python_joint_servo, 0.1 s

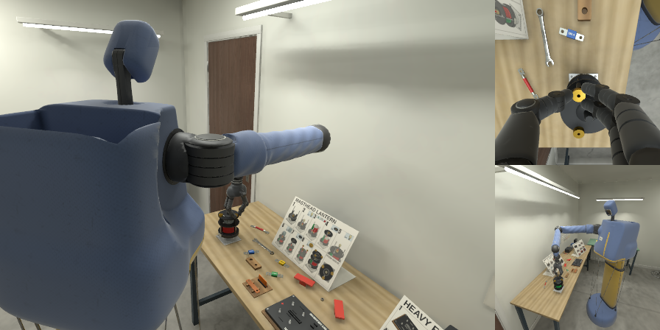R joints 89 34 -107 105 -73 -6 29, 719 -147 1030, 1 0 -100, -66 75 0, 13, tips 0 -19 175, 15 16 177, -15 17 177. Torso joints 935. Base. Camera -627 -501 1780, 92 21 -32, 23 -97 3
arm.servo_j([1.553, 0.595, -1.874, 1.828, -1.269, -0.107, 0.504])
arm.gripper.move(0.013)
arm.move_thumb(0.000, -0.019, 0.175)
arm.move_index(0.015, 0.016, 0.177)
arm.move_middle(-0.015, 0.017, 0.177)
torso.move(0.935)
base.move(0.000, 0.000, 0.000)

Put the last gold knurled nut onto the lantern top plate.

arm.servo_j([1.525, 0.603, -1.835, 1.832, -1.300, -0.124, 0.933])
arm.gripper.move(0.000)
arm.move_thumb(0.000, -0.012, 0.172)
arm.move_index(0.015, 0.012, 0.176)
arm.move_middle(-0.015, 0.014, 0.176)
torso.move(0.934)
